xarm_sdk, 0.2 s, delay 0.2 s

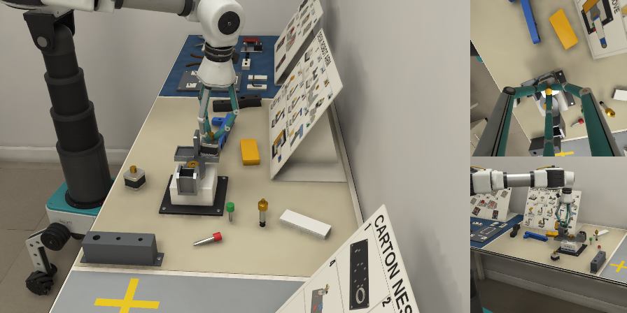R 583 -324 138, -13 5 -99, 70 -71 -13, 11, tips 0 -11 201, 9 6 201, -11 7 202. Base. Camera 848 -1228 686, -19 82 -55, 98 21 -1
arm.set_servo_cartesian([582.7, -323.7, 138.5, -172.4, 3.3, 45.0])
arm.set_gripper_position(52)
arm.move_thumb(0.0, -10.9, 200.7)
arm.move_index(9.3, 6.0, 200.7)
arm.move_middle(-11.1, 7.3, 201.6)
base.move(0.0, 0.0, 0.0)

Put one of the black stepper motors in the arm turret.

arm.set_servo_cartesian([578.3, -320.3, 135.5, -180.2, 2.3, 44.6])
arm.set_gripper_position(0)
arm.move_thumb(0.0, 2.9, 195.8)
arm.move_index(-1.2, -1.3, 196.2)
arm.move_middle(2.1, -4.7, 195.7)
